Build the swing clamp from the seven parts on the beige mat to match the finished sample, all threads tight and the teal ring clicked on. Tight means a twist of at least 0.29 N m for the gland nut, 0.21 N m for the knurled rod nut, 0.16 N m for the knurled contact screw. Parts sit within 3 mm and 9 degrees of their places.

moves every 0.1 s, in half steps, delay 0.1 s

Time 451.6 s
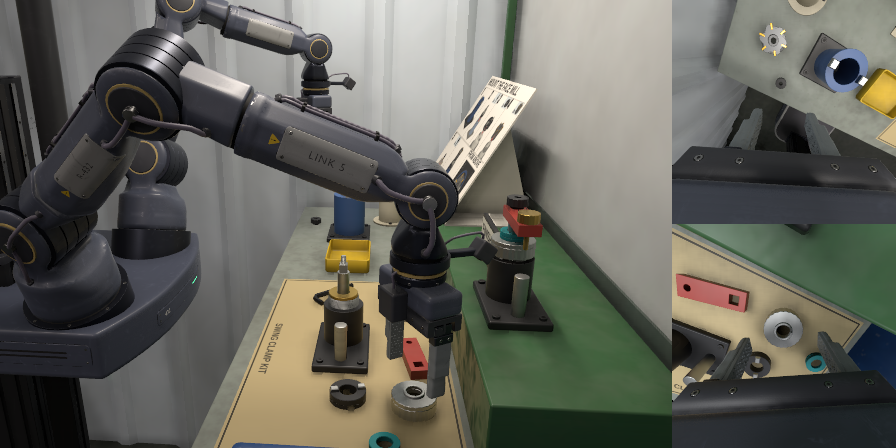C518 R525597397500600500543500409082e453510397 L489561584500600500530500405053e416480564

R498540502
R498534502
R498522500
R498512500
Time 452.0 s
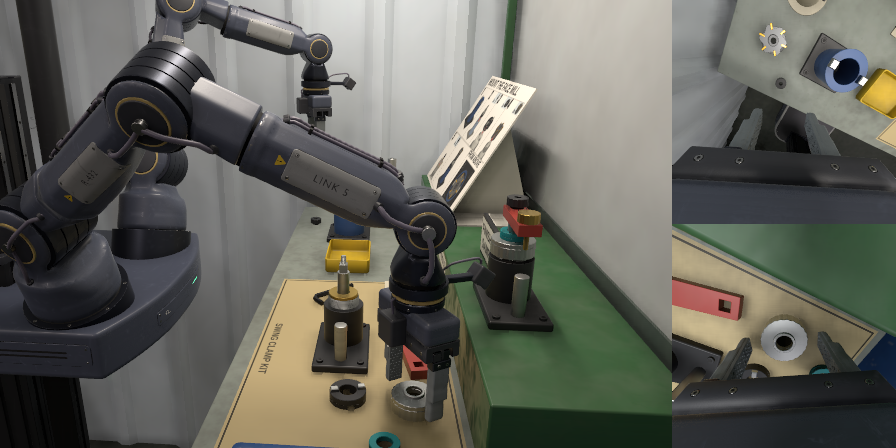C518 R525607397500600500542500409082e455513397 L489561584500600500530500405053e416480564

hold
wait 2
R498498500500500500460
R498498500500500500460
R498498500500500498460
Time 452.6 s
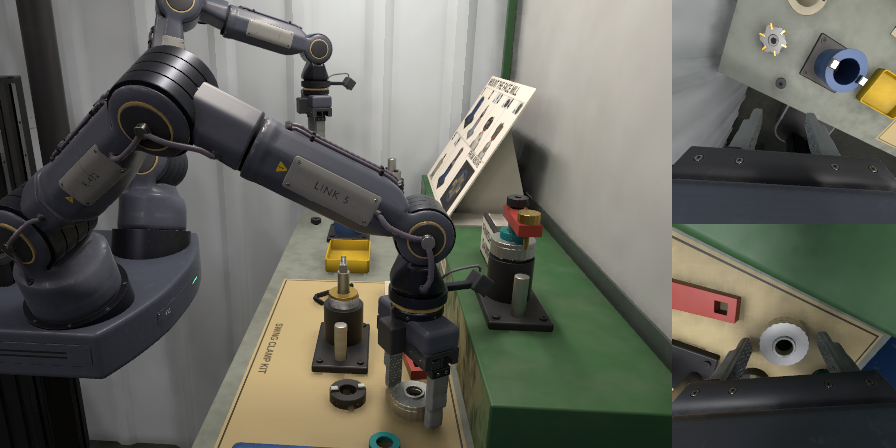C518 R525608397500600500542500409082e455514397 L489561584500600500530500405053e416480564

hold
R498498500500500500460
R498498500500500500460
R498498500500500500490
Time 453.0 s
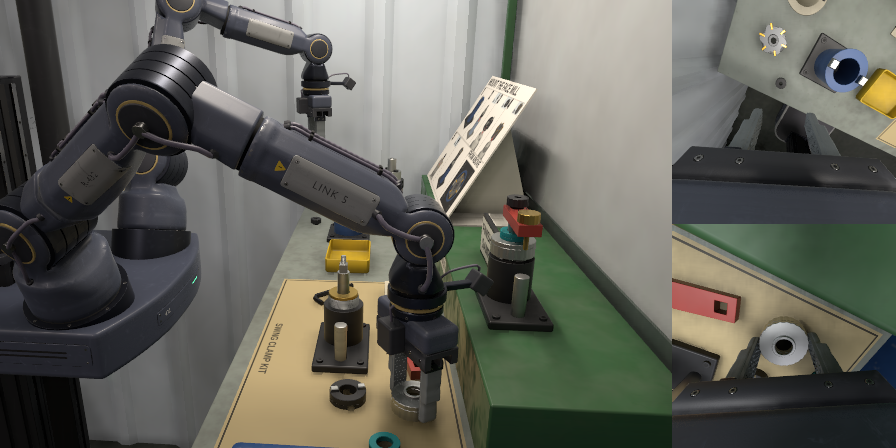C518 R525608397500600500542500409057e455513397 L489561584500600500530500405053e416480564

R498498500500500500490
R498494500500500500490
R498484502
R500466502
R500446502
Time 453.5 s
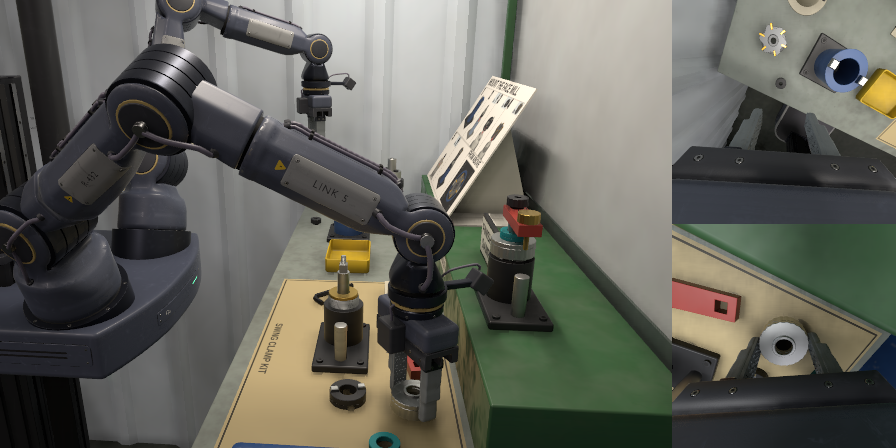C518 R525607397500600500542500409057e455513397 L489561584500600500530500405053e416480564

R498426502500498500500e482478500
R496418503500492500500
R493418507500482500500
R488426517500468500500
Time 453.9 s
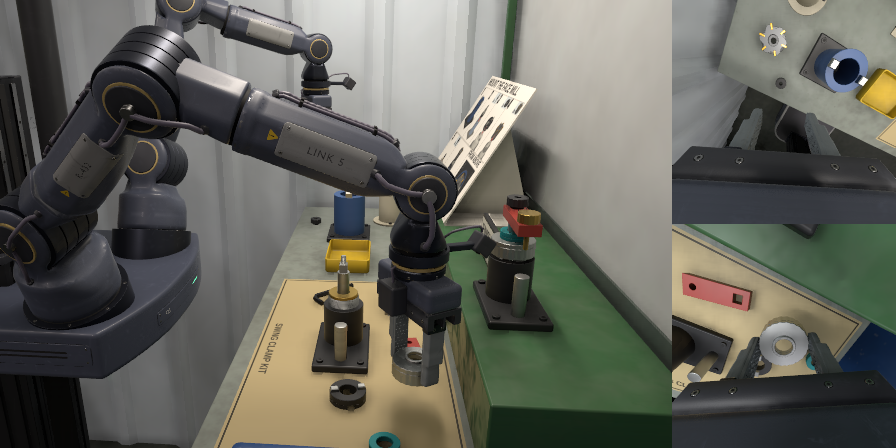C518 R525594397500600500545500411057e451508397 L489561584500600500530500405053e416480564

R483442526500452500500
R480456534500438500500
R479468538500430500500
R475474539500424500500
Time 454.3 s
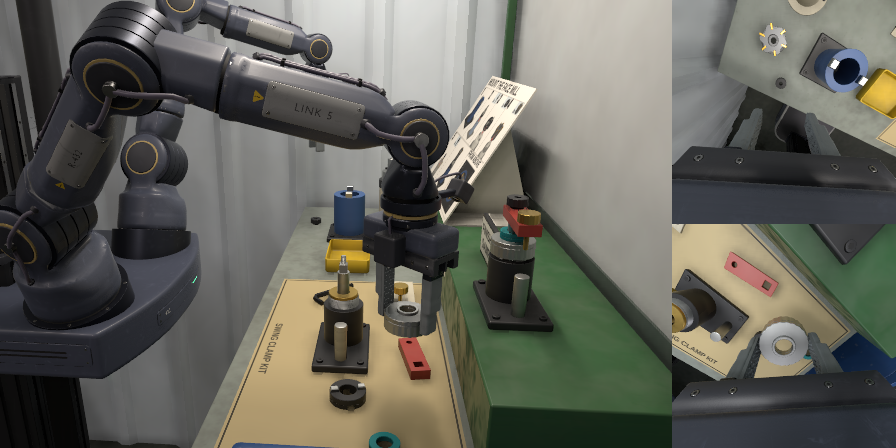C518 R522581403500600500572500430057e446502398 L489561584500600500530500405053e416480564

R475472541500420500500
R475474541500422500500
R475474543500420500500
R475476543500420500500
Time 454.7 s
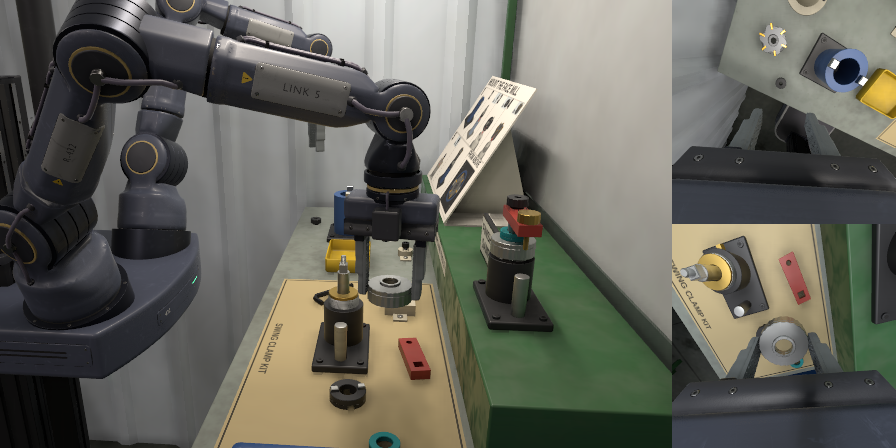C518 R518576411500600500598500480057e442499398 L489561584500600500530500405053e416480564

R475474541500422500500
R475474541500420500500
R475474543500420500500
R473474543500420502500e495500495
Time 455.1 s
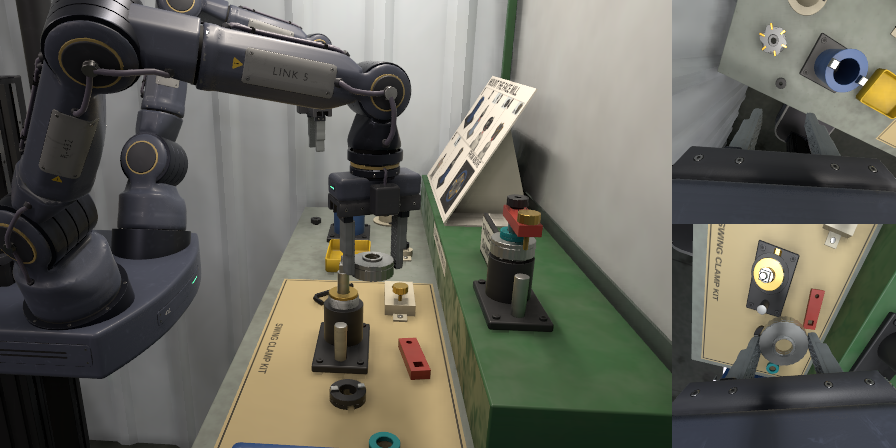C518 R513571420500600500593500538057e439497398 L489561584500600500530500405053e416480564

R475474541500422502500
R475476539500422500500
R477480540500424500500
R478492534502436500500
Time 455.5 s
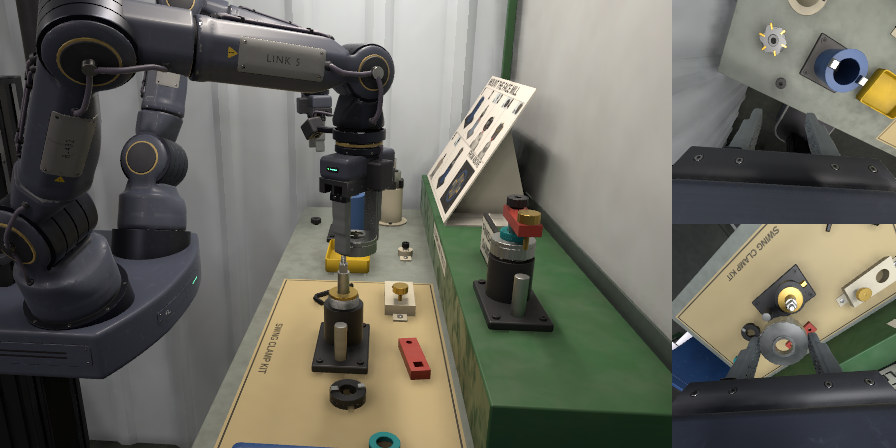C518 R508566429500600500555500583057e437496397 L489561584500600500530500405053e416480564

R485504528502450500500
R488512519500462500500
R491514511500476500500
R493516505
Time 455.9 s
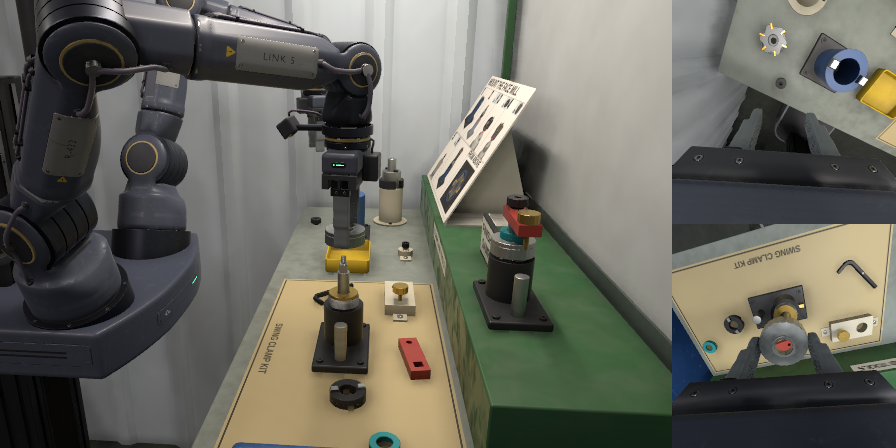C518 R505566436500600500519500598057e437496397 L489561584500600500530500405053e416480564

R498512502
R498504500500500500500
hold
hold
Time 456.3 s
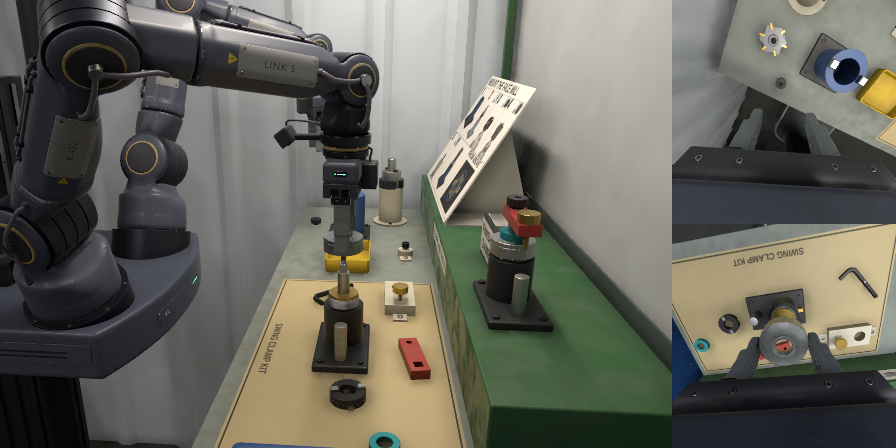C518 R504569436500600500514500599057e438497397 L489561584500600500530500405053e416480564

R498500500
R498502500
R498508498
R498514498
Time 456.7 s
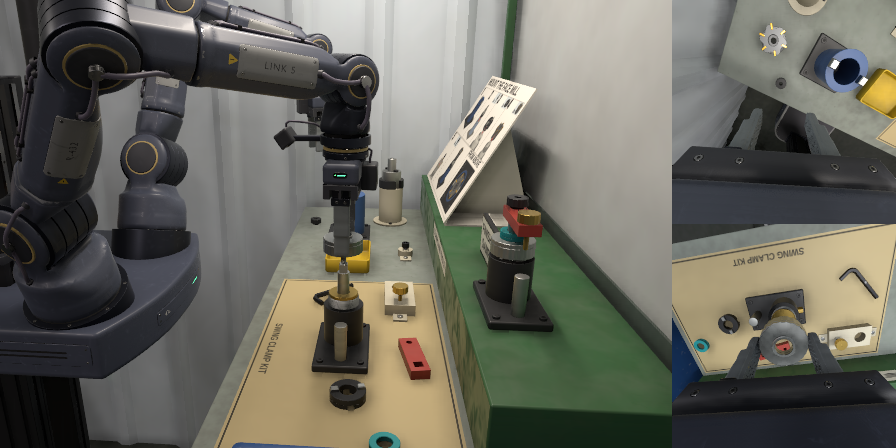C518 R504570436500600500514500599057e438497397 L489561584500600500530500405053e416480564

R498520500
R498524500
R498526500
R498526500
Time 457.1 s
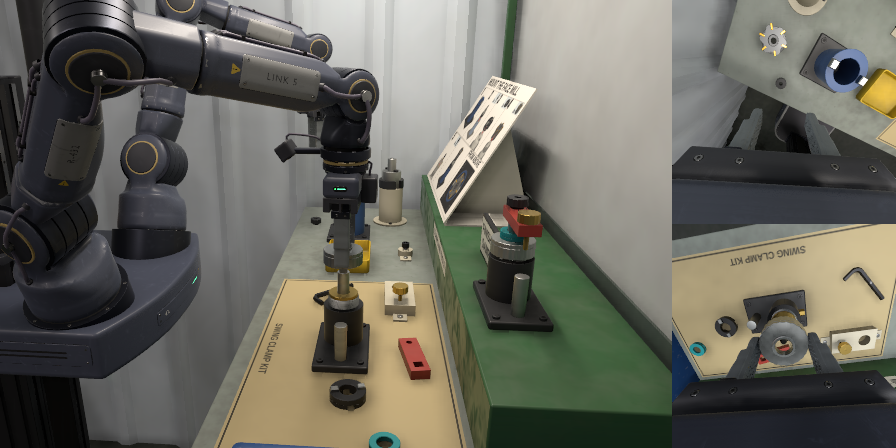C518 R504574436499600500514500599057e439498396 L489561584500600500530500405053e416480564

R498526500
R498526500
R496526500
R498526500
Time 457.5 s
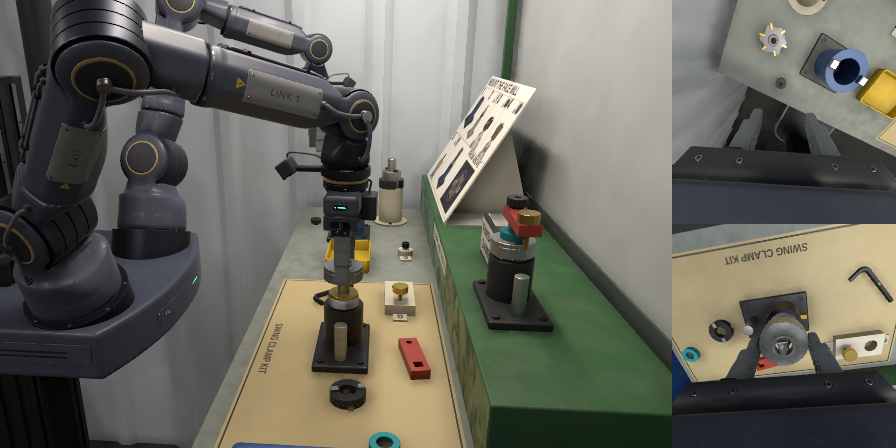C518 R504581436499600500514500599057e441500396 L489561584500600500530500405053e416480564

R498524498
R498522500
R498518500
R498514500
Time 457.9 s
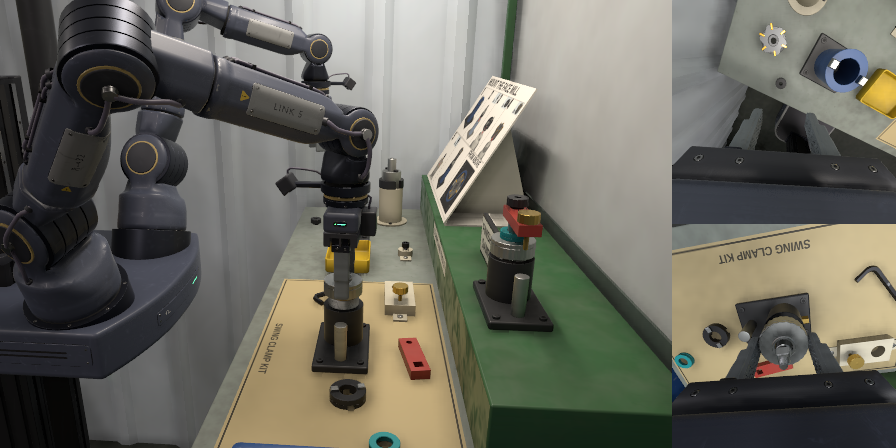C518 R504587436499600500514500599057e443502395 L489561584500600500530500405053e416480564

R498510500
R498506500
hold
hold
R496502500500546500500
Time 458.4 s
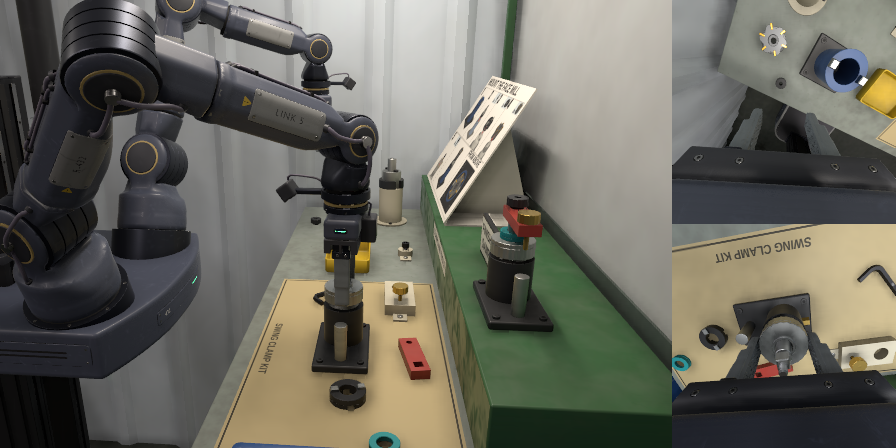C518 R504588436500600500514500599057e443502395 L489561584500600500530500405053e416480564

R496500500500592500500
R496500500500610500500
R496500502500612500500
R496500502500610500500
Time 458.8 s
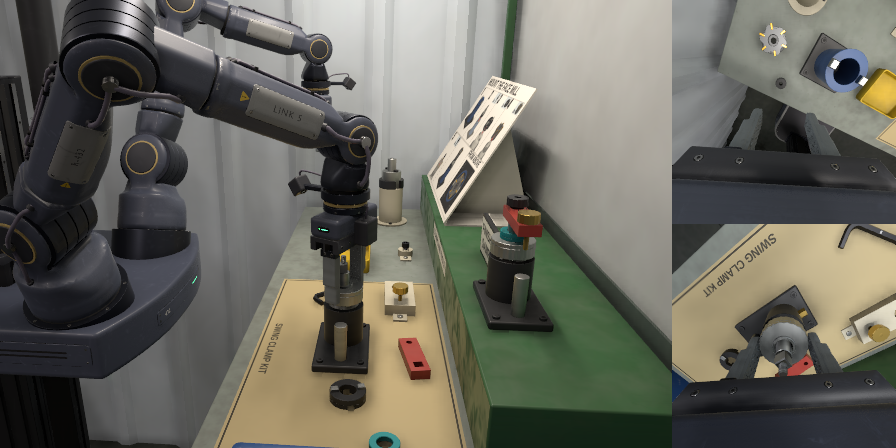C518 R504589436500600500554500584057e443500398 L489561584500600500530500405053e416480564

R496500502500614500500
R498500502500614500500
R498500502500614500500
R498500502500610500500
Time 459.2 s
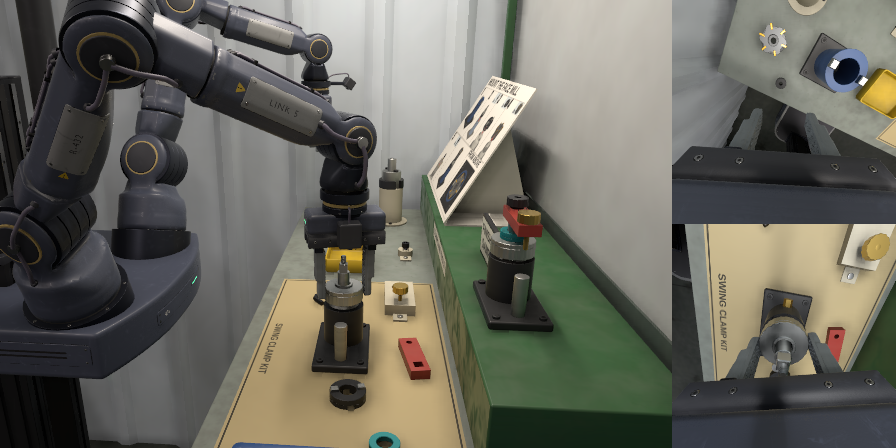C518 R504589436500600500600500508057e441496403 L489561584500600500530500405053e416480564

R500500502500612498500
R500500502500612498500
R500500502500614498500e500492520
R502498502500614498500
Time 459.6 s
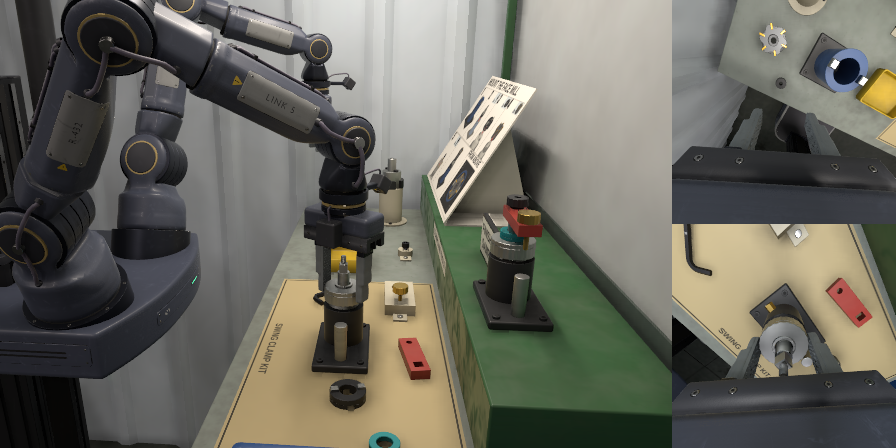C518 R504589436500600500581500441057e440493408 L489561584500600500530500405053e416480564

R502498502500610498500
R502498500500610498500
R502498500500610500500
R502498500500610500500
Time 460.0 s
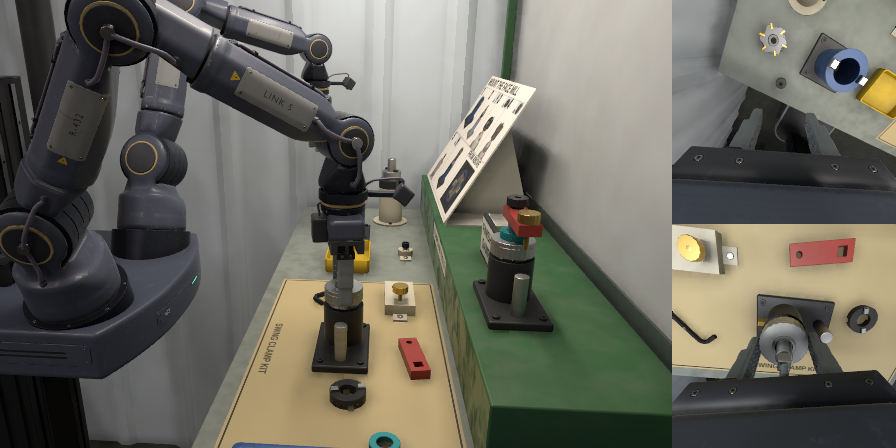C518 R503589436500600500500500400057e440491413 L489561584500600500530500405053e416480564

R502498498498614498500
R502498498498614498500
R500498498498612500500
R500498496500610500500
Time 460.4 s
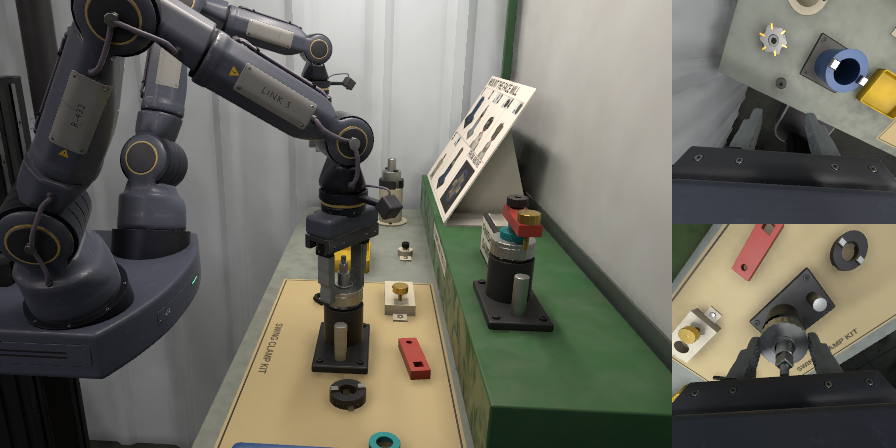C518 R504589437500600500427500432057e439489418 L489561584500600500530500405053e416480564

R498498496500610500500
R498498496498612500500
R498498496498614500500
R497496496500612500500
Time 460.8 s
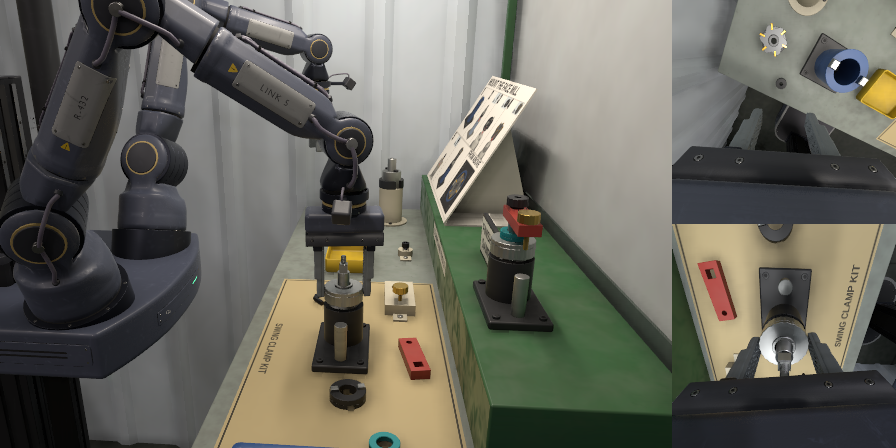C518 R504589437500600500400500507057e439487425 L489561584500600500530500405053e416480564

R497496496500610500500e501496526
R494496497500614502500
R494498497500606502515
R494498497500566502510
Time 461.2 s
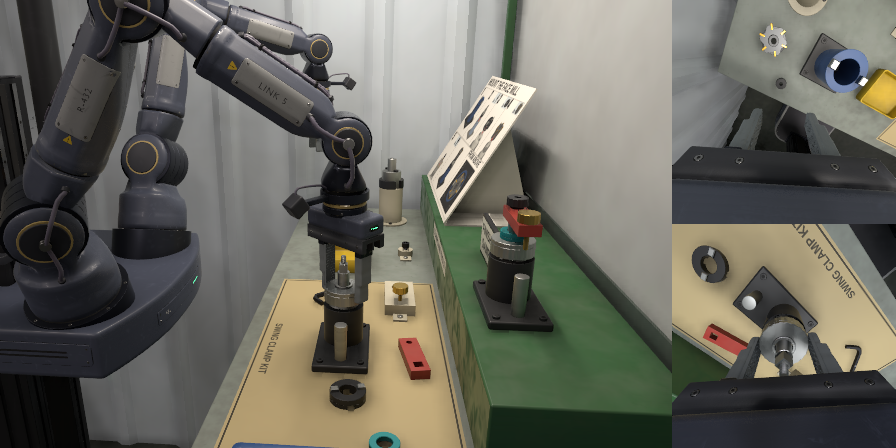C518 R504589437500600500437500578057e439486431 L489561584500600500530500405053e416480564

hold
R494498497500504502500
hold
R498498500
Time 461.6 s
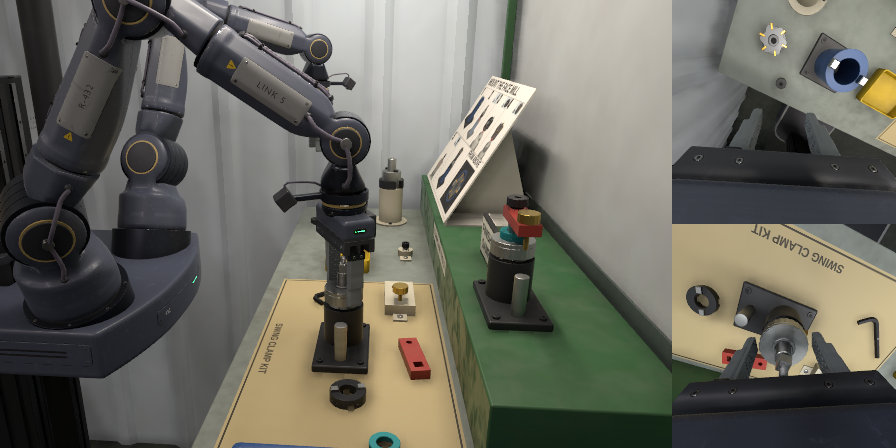C518 R504589436500600500463500593067e439486434 L488561584500600500530500405053e416480564

hold
hold
hold
R498500498500454498500
R498500498500408498500
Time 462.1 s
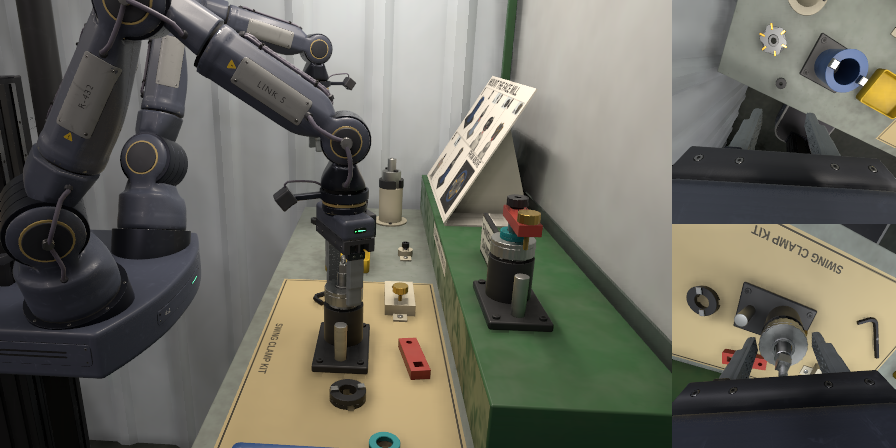C518 R504588436499600500463500593067e439486434 L489561584500600500530500405053e416480564

R498498500500392500500
R498498500500390500500
R498498500500388500500
R496500498500388500500
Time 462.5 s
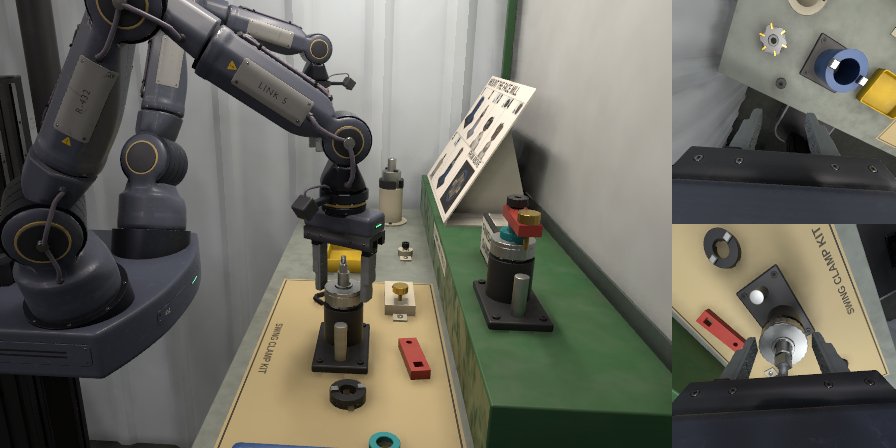C518 R504589436500600500410500544067e439486428 L489561584500600500530500405053e416480564

R498498498500388500500
R498498500500388500500
R498498500500388500500
R498500500500390500500e504512466
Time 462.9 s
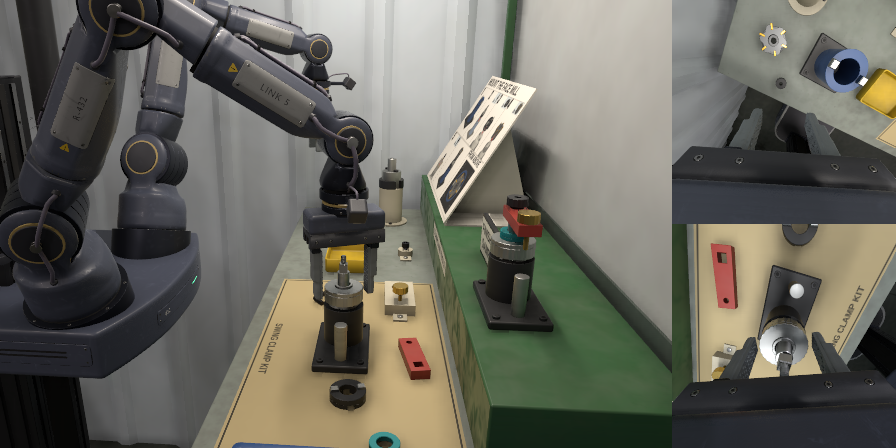C518 R504588436500600500407500463067e439488422 L489561584500600500530500405053e416480564

R498500500500390500500
R498500498500390500500
R498498498500390500500
R498498500500388500500
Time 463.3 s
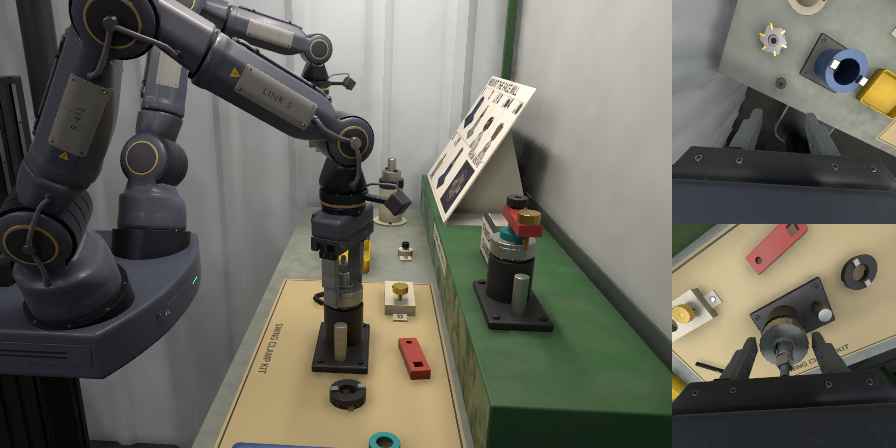C518 R504589436500600500463500407067e439490415 L489561584500600500530500405053e416480564

R498498500500390500500
R498500500500388500500
R498500500500388500500
R498500500500390500500
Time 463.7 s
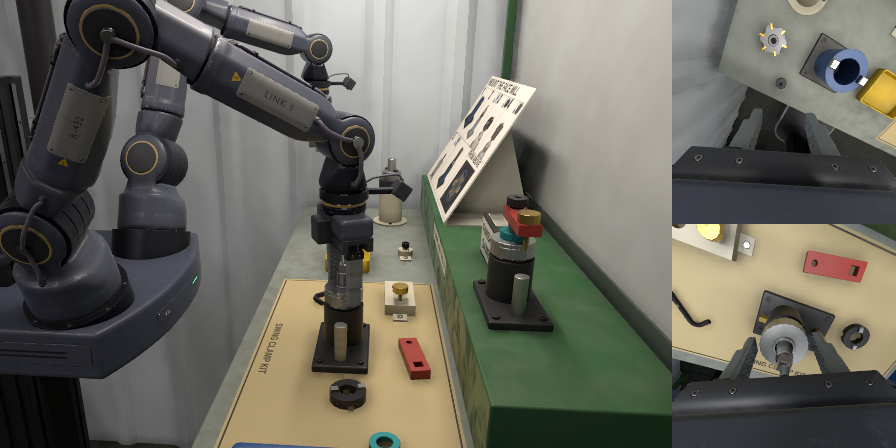C518 R504589436500600500543500410067e440492410 L489561584500600500530500405053e416480564

R498498500500388500500
R498498500500388500500
R498498500500388500500
R498500498500390500500
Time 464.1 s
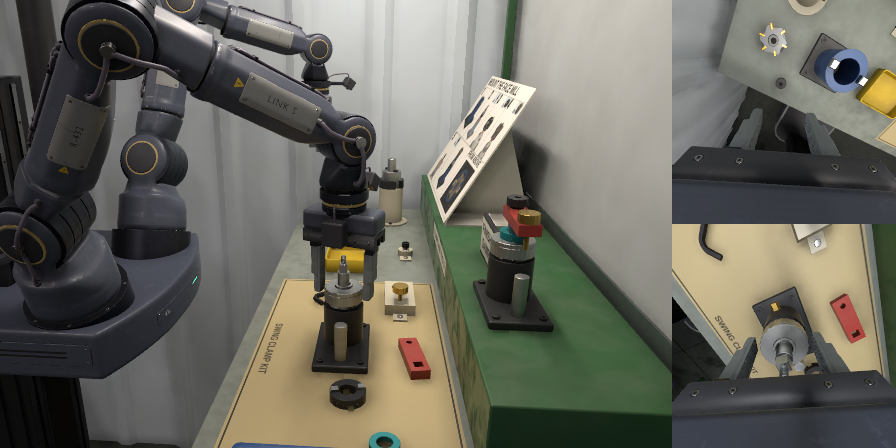C518 R504589436500600500595500470067e441494405 L489561584500600500530500405053e416480564

R498500498500388498500
R496498500500390498500e505520472
R496498500500390500500
R498500500500388500500
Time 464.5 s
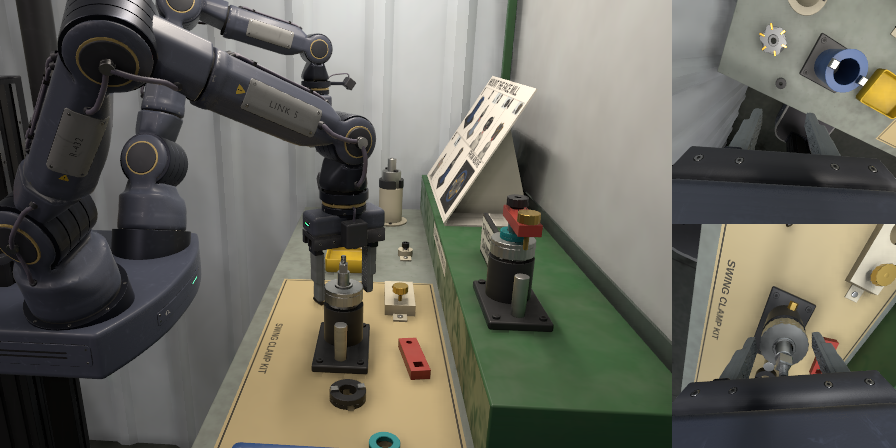C518 R504588436500600500587500549067e442498400 L489561584500600500530500405053e416480564

R500500500500390500500
R498500500500394500500
R498498498500434500500
R498498500500476500500
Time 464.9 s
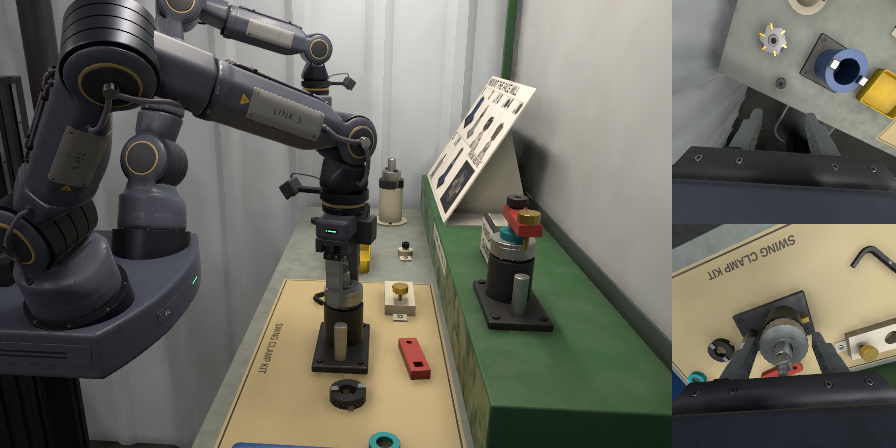C518 R504589436500600500525500597067e443502395 L489561584500600500530500405053e416480564

hold
R498500500500500500460
R498500500500500498460
R498498500500500498460
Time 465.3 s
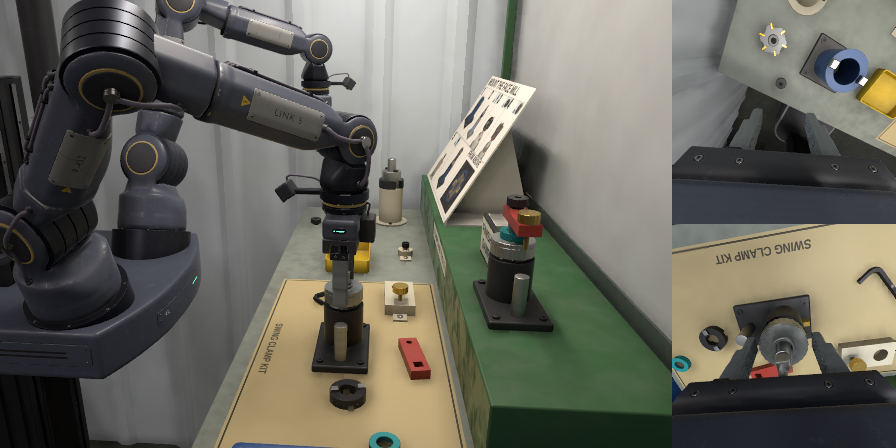C518 R504589436499600500514500599067e443502395 L489561584500600500530500405053e416480564

hold
R498498500500500500460
R498498500500500500490
R498498500500500500490
R498498500500500500490
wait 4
R498498500500546500500
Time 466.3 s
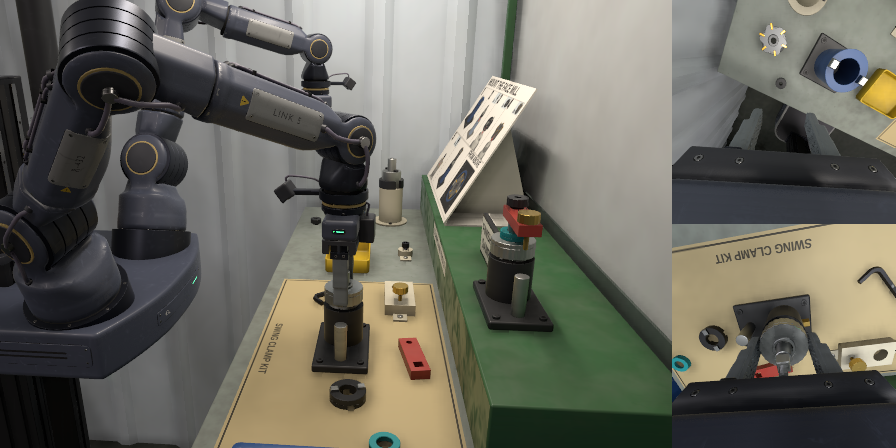C518 R504589436500600500514500599057e443502395 L489561584500600500530500405053e416480564

R498498500500592500500
R498498500500610500500
R498498500500612500500
R498498500500612500500
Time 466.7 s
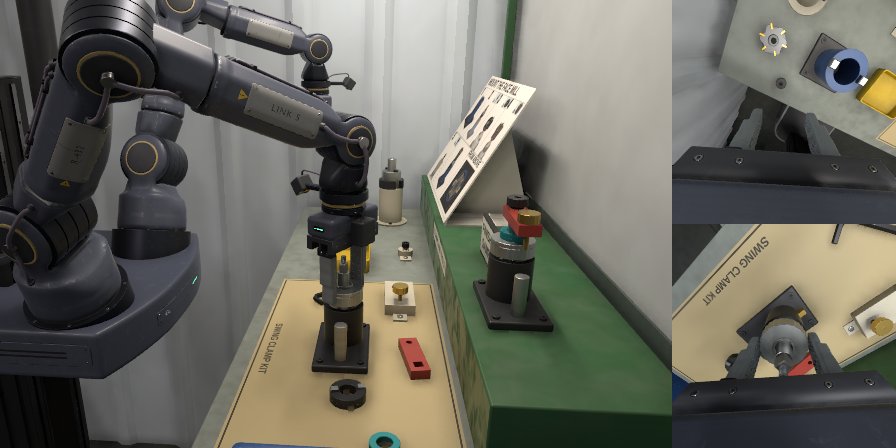C518 R504589436500600500570500572057e442499398 L489561584500600500530500405053e416480564

R498498500500612500500
R498498500500612500500
R498498500500610500500e498488516
R496498500500610500500
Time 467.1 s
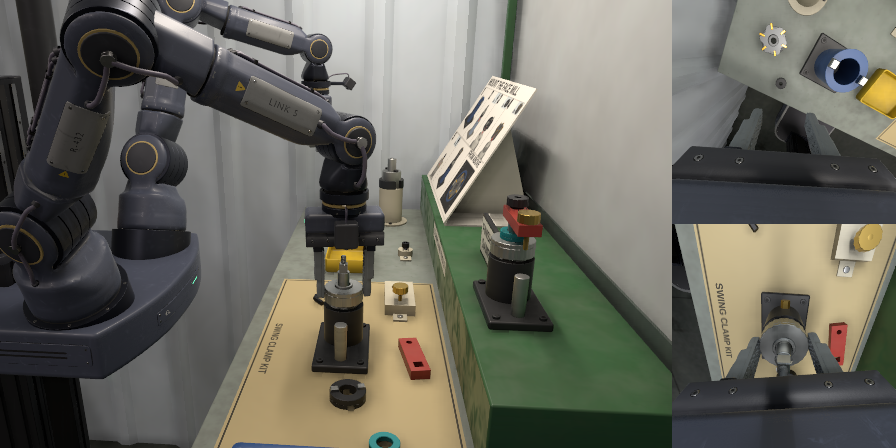C518 R504589436500600500600500497057e441496403 L489561584500600500530500405053e416480564

R496498500500610500500
R496498500500612500500
R496498500500610500500
R496498500500612500500
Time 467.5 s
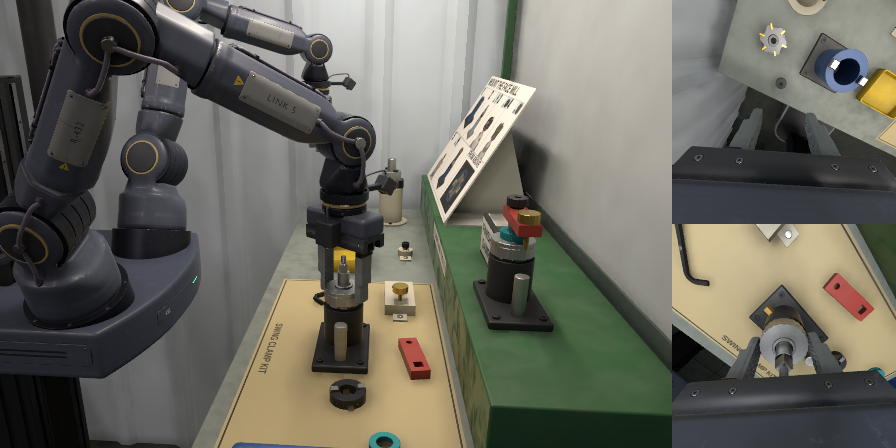C518 R504589436500600500566500425057e441493408 L489561584500600500530500405053e416480564

R496498500500612500500
R496498500500610500500
R496498500500612500500
R496498500500612500500
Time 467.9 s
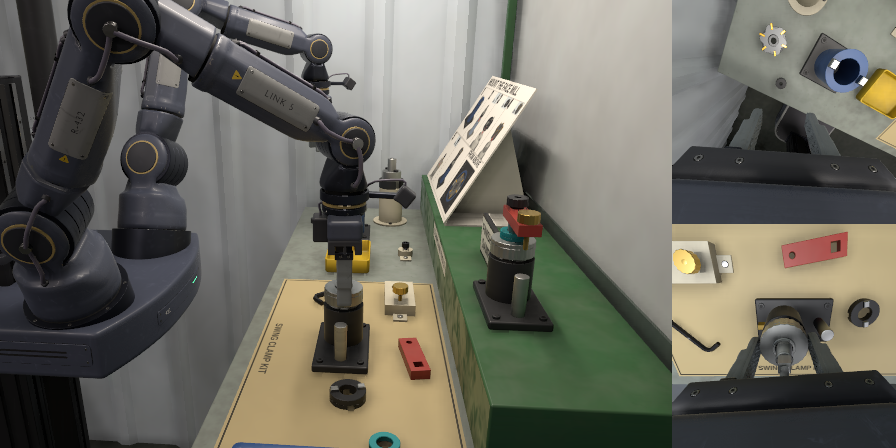C518 R504589436500600500490500401057e440490413 L489561584500600500530500405053e416480564

R496498500500612500500
R496498500500612500500
R496498500500610500500
R496498500500612500500e499496522
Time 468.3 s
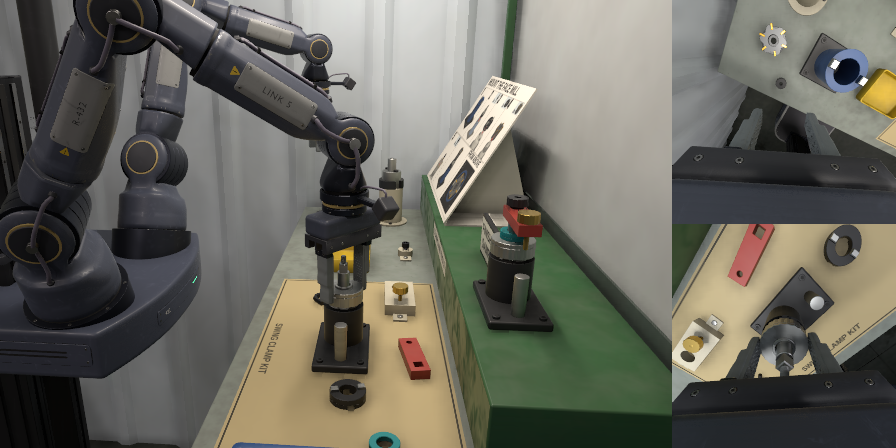C518 R504589436500600500420500439057e439488419 L489561584500600500530500405053e416480564

R496498500500612500500
R496498500500612500500
R496498500500612500500
R496498500500610500500
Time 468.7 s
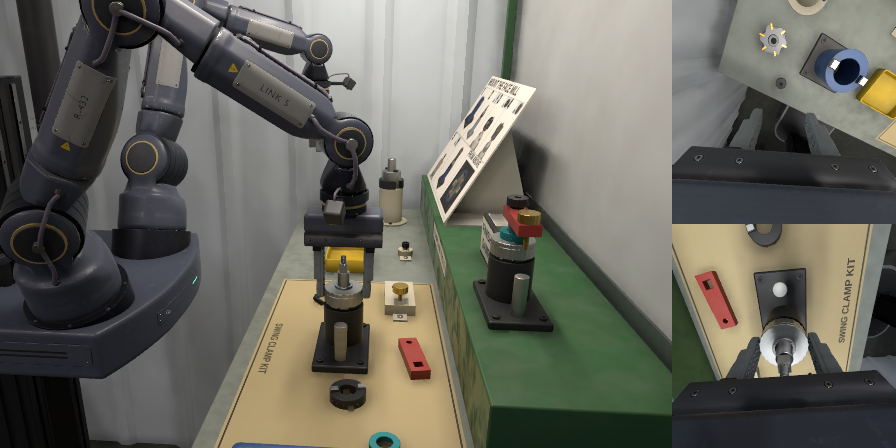C518 R504589436500600500400500508057e439487424 L489561584500600500530500405053e416480564

R496498500500610500500
R496500500500610500500
R496498500500606500514
R496498500500568500510
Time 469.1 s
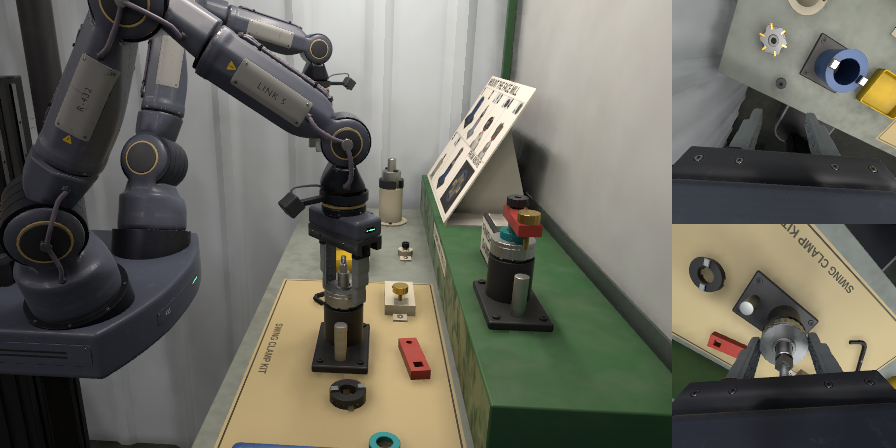C518 R504589436500600500445500584057e439486431 L489561584500600500530500405053e416480564

hold
hold
hold
R500500500500500500500
